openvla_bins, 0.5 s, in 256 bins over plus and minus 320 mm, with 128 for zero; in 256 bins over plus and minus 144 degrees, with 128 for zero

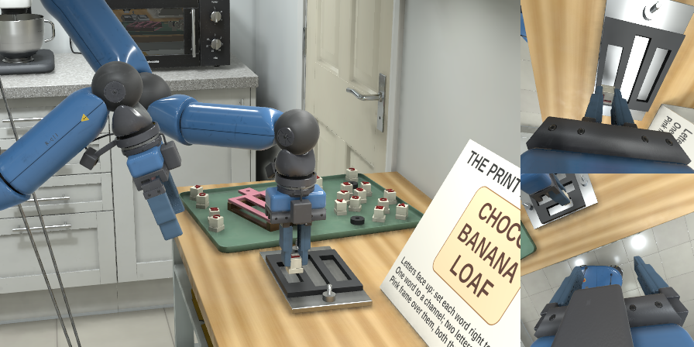R -137 70 1358, 34 89 30, 5 30 -95, 94. L 59 144 1497, 0 95 31, 98 -7 21, 19. Base. Camera 661, 0 -95 -31

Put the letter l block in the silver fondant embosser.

128 128 128 128 128 128 255 128 133 129 128 128 128 1 128 128 128
